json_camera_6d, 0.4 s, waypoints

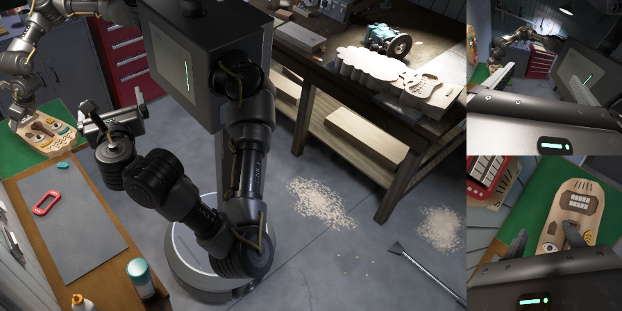R -817 -130 1387, -50 54 67, 11 -73 67, 69. L -267 -120 798, -30 -65 70, 95 -30 12, 110. Base. Camera 1056, 0 -68 -74
{"right": {"position": [-0.817, -0.130, 1.387], "rotation": [-0.856, -0.414, -0.309, 0.110, -0.731, 0.674], "gripper": 0.069}, "left": {"position": [-0.267, -0.120, 0.798], "rotation": [-0.134, -0.693, -0.708, 0.946, -0.303, 0.117], "gripper": 0.110}, "base": [0.000, 0.000, 0.000]}

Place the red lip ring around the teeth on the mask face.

{"right": {"position": [-0.758, -0.050, 1.315], "rotation": [-0.813, -0.128, -0.568, -0.336, -0.693, 0.638], "gripper": 0.069}, "left": {"position": [-0.267, -0.119, 0.798], "rotation": [-0.134, -0.693, -0.709, 0.946, -0.303, 0.118], "gripper": 0.110}, "base": [0.000, 0.000, 0.000]}
